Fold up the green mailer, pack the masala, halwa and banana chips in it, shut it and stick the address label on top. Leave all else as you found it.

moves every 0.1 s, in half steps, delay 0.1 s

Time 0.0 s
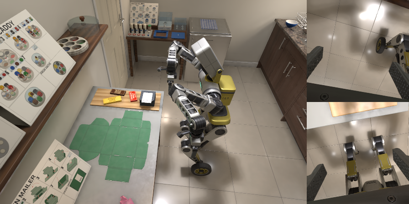C545 R529740529500600500505500600110e541696600 L554739397499600500504500600110e534696466

hold
R500496500 L500496500
R500484500e500484500 L500484500e500484500
R500468500e500466500 L500468500e500466500
R500454500e500456500 L500454500e500456500
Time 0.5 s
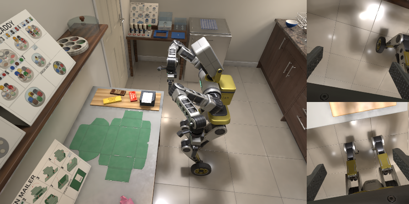C545 R529735529500600500505500600110e541692600 L554734397499600500504500600110e534692466

R500448500e502454498 L500448500e502454500
R500452500e502458498 L500452500e502456500
R500462500e500462500 L500462500e500462500
R500464500e500462500 L500464500e500462500
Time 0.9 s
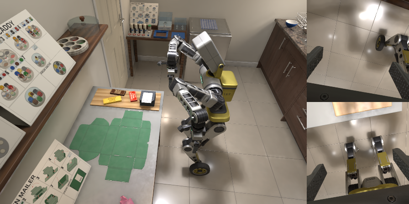C545 R529726529500600500505500600110e542683599 L554725397499600500504500600110e535683466

R500462500e500462500 L500462500e500462500
R500462500e500462500 L500462500e500462500
R500464500e498462500 L500464500e498464500
R500474500e498464502 L500474500e496466500
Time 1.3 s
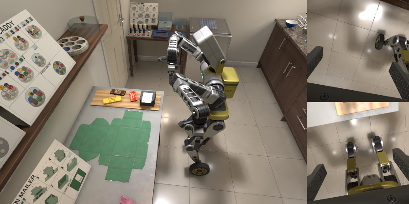C545 R529717529500600500505500600110e542674599 L554717397499600500504500600110e534674466

R500488500 L500488500e498480500
L500498500
hold
hold
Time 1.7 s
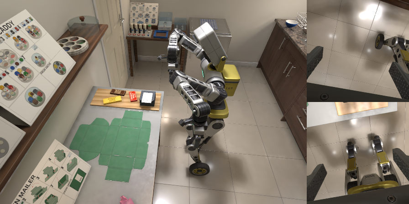C545 R529716529500600500505500600110e541672600 L554715397500600500504500600110e534672466

hold
L522500476490498495460
L547502450481496490460
L575500429473494485460
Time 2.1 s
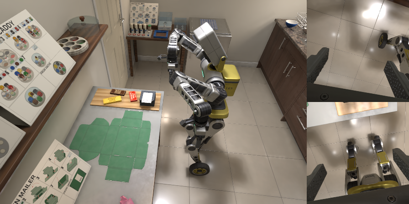C545 R529716529500600500505500600110e541672600 L559715392503600493503507600070e534673463

L597492417466492479460
L609484418464492474460
L616476425465492470469
L621464436465490466500e504516458
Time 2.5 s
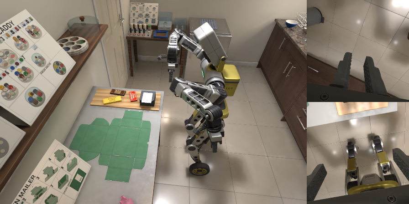C545 R529716529500600500505500600110e541672600 L582712375522593469501532595000e534677453

L622452444467490465500
L621442456468490461500
L618432467470490457500
L614420481472490455500
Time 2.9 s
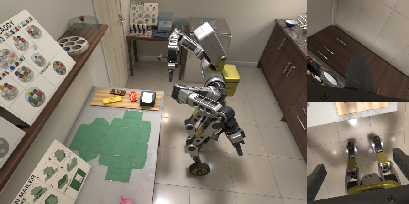C545 R529716529500600500505500600110e541672600 L608700365549573452506552585000e536680444

L611410491472488455500
L602400502474486453500
L593394513477486451500
L580386526477486451500
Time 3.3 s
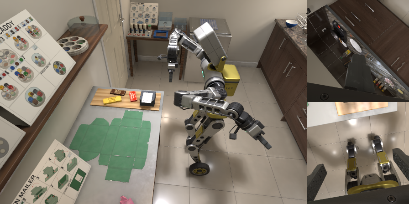C545 R529716529500600500505500600110e541672600 L631679365574542447518563576000e538684436

L569382537477486451500
L556378546479484450500
R502496496496500498485 L543376554481482450500
R515482473481506492500 L526376561483480452500
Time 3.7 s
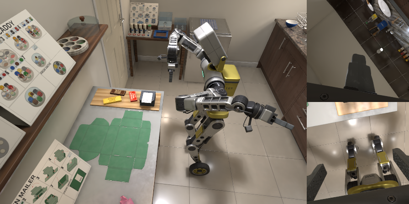C545 R529716529501600499505501600095e541672600 L644653375589503454533565569000e540687431

R527464450459512484500 L513376568483480452500
R539436432440520472500 L501380574482480454500
R548406422427524463500 L488384579482480454500
R543384430428526459500 L476388584482480454500
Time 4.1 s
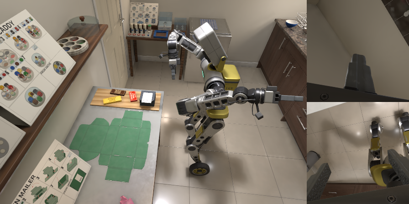C545 R538699513518585452526543586095e540677605 L643623393588463471546559566000e542689428

R538372443432524457500e501524532 L465394587482478456500
R528364461434522455500e503522532 L455402590482478458500
R520360476436522451500e503524530 L445410589482478460500
R511358491441520450500 L434418594482478460500
